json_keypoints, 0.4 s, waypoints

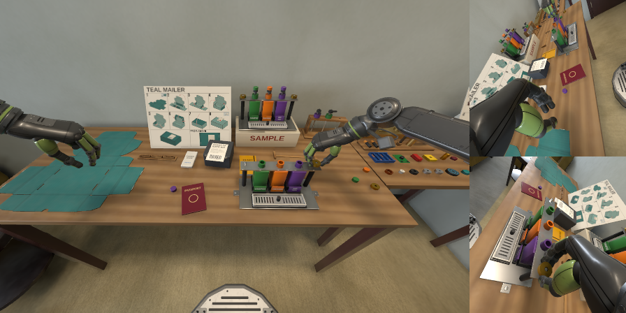R 493 -288 140, 0 -1 -100, 27 96 -1, 20, tips 13 29 124, 24 64 126, 6 64 125, -10 41 59, -21 39 54. L 398 399 237, 0 0 -100, -47 88 -1, 14, tips 15 -32 124, 23 -61 126, 7 -61 125, -10 -40 66, -21 -39 59. Base. Head 0 43. Camera 104 1 531, 73 0 -68, 0 -100 0
{"right": {"points": [492.6, -287.1, 260.2, 487.3, -307.1, 140.4, 498.0, -268.8, 140.1], "thumb": [13.4, 29.3, 123.9], "index": [24.0, 64.5, 125.7], "middle": [6.0, 63.7, 124.9], "ring": [-10.0, 41.1, 59.0], "little": [-21.2, 39.5, 53.6]}, "left": {"points": [398.1, 399.4, 357.4, 390.5, 413.8, 237.3, 406.4, 383.9, 237.5], "thumb": [14.8, -32.2, 124.2], "index": [23.5, -61.4, 125.6], "middle": [6.5, -60.8, 125.1], "ring": [-9.7, -40.0, 65.9], "little": [-21.3, -38.7, 59.3]}, "base": [0.0, 0.0, 0.000], "head": [0.000, 0.749]}

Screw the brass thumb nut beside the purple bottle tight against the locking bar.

{"right": {"points": [491.5, -286.8, 260.3, 481.9, -294.7, 140.3, 501.9, -280.1, 140.3], "thumb": [18.9, 56.2, 113.9], "index": [21.2, 47.9, 119.9], "middle": [5.5, 51.0, 119.1], "ring": [-10.0, 42.0, 56.4], "little": [-21.1, 40.4, 51.9]}, "left": {"points": [398.7, 399.2, 357.3, 390.9, 413.8, 237.3, 406.9, 383.9, 237.4], "thumb": [14.8, -32.4, 124.1], "index": [23.3, -62.0, 125.3], "middle": [6.5, -61.3, 124.4], "ring": [-9.7, -40.0, 66.0], "little": [-21.0, -38.6, 59.2]}, "base": [0.1, -0.1, 0.000], "head": [0.002, 0.749]}
